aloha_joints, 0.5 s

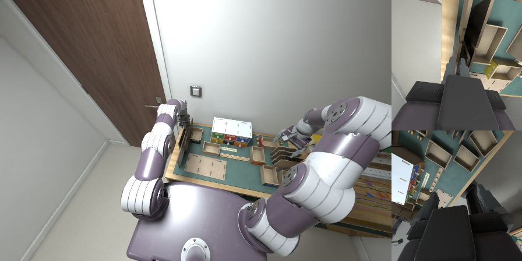R joints 26 27 12 97 0 44 21, 432 -369 365, -1 0 -100, -73 -69 0, 94. L joints 5 82 -2 50 0 50 -6, 609 231 164, 0 0 -100, -3 -100 0, 13. Torso joints 928. Base. Camera 16 14 965, 58 12 -81, 20 -98 0
[0.079, 1.426, -0.031, 0.880, 0.004, 0.864, -0.111, 0.13, 0.454, 0.480, 0.213, 1.690, 0.000, 0.767, 0.359, 1.00, 0.928, 0.000, 0.000, 0.000]

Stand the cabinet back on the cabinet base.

[0.079, 1.448, -0.033, 0.860, 0.004, 0.863, -0.111, 0.13, 0.454, 0.480, 0.213, 1.690, 0.000, 0.766, 0.359, 1.00, 0.928, 0.000, 0.000, 0.000]
